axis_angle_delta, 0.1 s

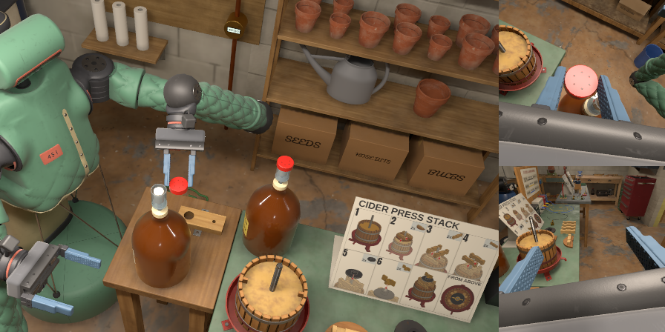R 621 -379 401, 96 28 -8, 30 -92 24, 110. L 630 -66 408, 42 -67 -62, -85 -53 0, 42. Camera 1038 -637 1294, -25 60 -76, 86 49 11

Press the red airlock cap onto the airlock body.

right position: 0.0 0.0 0.0; rotation: -0.70 -0.71 0.09 0.1
left position: -2.1 -0.8 -0.1; rotation: 0.04 0.41 -0.91 0.1; gripper: 3.3
